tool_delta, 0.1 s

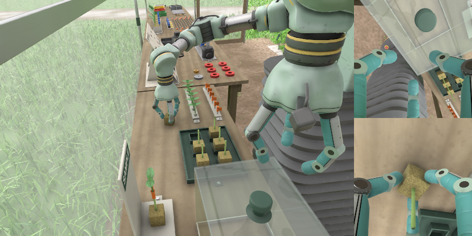R -69 502 805, 0 100 0, 97 0 -24, 38, tips 0 -25 146, 25 14 147, -25 14 147. L 153 250 274, 0 100 0, -100 0 -9, 54, tips 0 35 147, 30 -18 147, -31 -17 147. Base. Camera 539, -4 54 84, 100 7 0

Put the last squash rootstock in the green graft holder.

R500500500500500500490t500502498i492496496m507496496 L500500500500500500501t500500500i500500500m500500500 B500500500
